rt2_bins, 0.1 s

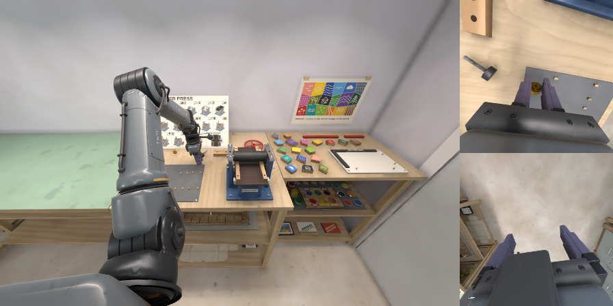R 420 -330 260, 0 0 -100, 0 -100 0, 94. L 86 779 46, 13 -5 -99, -10 -99 4, 24. Base. Head 83 36. Camera 171 87 602, 10 80 -59, 99 -12 0

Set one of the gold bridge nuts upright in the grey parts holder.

0 128 128 128 128 128 128 0 125 128 127 129 139 130 255 128 128 128 128 128
